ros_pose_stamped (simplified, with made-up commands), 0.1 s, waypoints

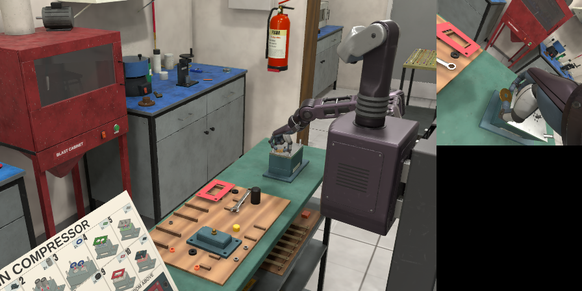R 473 -430 129, -1 0 -100, 100 -2 -1, 14, tips 14 20 91, 15 56 92, 5 38 54, -9 35 49, -18 34 44. Base. Camera -192 895 775, 54 -75 -39, -81 -58 0
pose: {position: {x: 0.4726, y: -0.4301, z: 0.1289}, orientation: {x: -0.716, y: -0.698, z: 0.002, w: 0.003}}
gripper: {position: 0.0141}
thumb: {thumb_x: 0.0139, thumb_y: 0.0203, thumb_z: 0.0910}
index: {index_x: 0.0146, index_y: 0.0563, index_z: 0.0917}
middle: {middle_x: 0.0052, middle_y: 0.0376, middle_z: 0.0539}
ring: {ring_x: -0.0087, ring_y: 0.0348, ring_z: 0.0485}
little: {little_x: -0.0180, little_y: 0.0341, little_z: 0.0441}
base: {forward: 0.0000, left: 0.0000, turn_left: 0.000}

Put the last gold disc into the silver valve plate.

pose: {position: {x: 0.4785, y: -0.4638, z: 0.1344}, orientation: {x: -0.730, y: -0.683, z: 0.004, w: 0.001}}
gripper: {position: 0.0000}
thumb: {thumb_x: 0.0141, thumb_y: 0.0236, thumb_z: 0.0894}
index: {index_x: 0.0153, index_y: 0.0520, index_z: 0.0901}
middle: {middle_x: 0.0053, middle_y: 0.0376, middle_z: 0.0538}
ring: {ring_x: -0.0080, ring_y: 0.0341, ring_z: 0.0492}
little: {little_x: -0.0176, little_y: 0.0341, little_z: 0.0439}
base: {forward: 0.0001, left: -0.0005, turn_left: 0.000}
